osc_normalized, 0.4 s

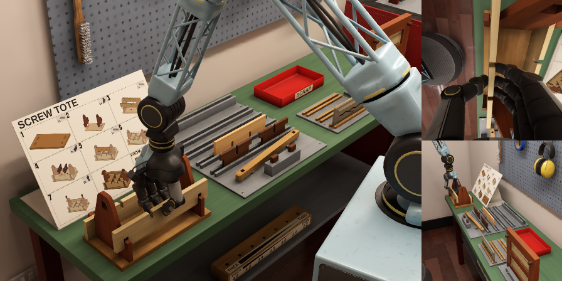R 643 15 87, 6 -1 -100, 97 -25 6, 6, tips 0 -17 175, 30 13 178, 0 12 178, -30 12 178. Camera -74 1000 1043, 43 -73 -54, -86 -50 0

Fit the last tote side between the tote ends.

[-0.001, 0.000, -0.062, 0.000, 0.000, 0.000, 1.00, 0.000, 0.000, 0.000, 0.000, 0.000, 0.000, 0.000, 0.000, 0.000, 0.000, 0.000, 0.000]
